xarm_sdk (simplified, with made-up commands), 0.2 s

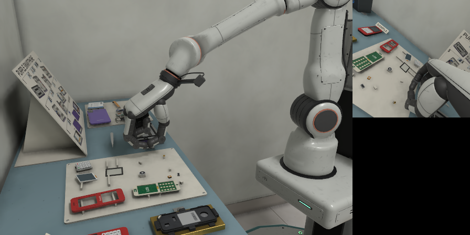R 556 -149 28, 0 0 -100, 99 -11 0, 0, tips 25 57 155, 27 77 157, 9 62 93, -14 58 83, -31 58 75. Base. Camera 829 577 394, -43 -84 -34, -89 46 -1
arm.set_servo_cartesian([556.2, -148.9, 27.9, 179.9, 0.0, 83.7])
arm.set_gripper_position(0)
arm.move_thumb(24.6, 56.5, 154.6)
arm.move_index(26.5, 77.1, 156.8)
arm.move_middle(9.2, 61.8, 92.8)
arm.move_ring(-14.1, 58.2, 82.8)
arm.move_little(-30.6, 58.0, 74.9)
base.move(0.0, 0.0, 0.0)

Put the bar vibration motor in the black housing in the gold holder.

arm.set_servo_cartesian([564.5, -106.9, 34.4, 180.0, 0.0, 82.2])
arm.move_thumb(25.3, 59.9, 153.0)
arm.move_index(27.1, 73.3, 154.9)
arm.move_middle(9.1, 62.6, 91.7)
arm.move_ring(-14.1, 59.8, 82.3)
arm.move_little(-29.6, 57.6, 74.9)
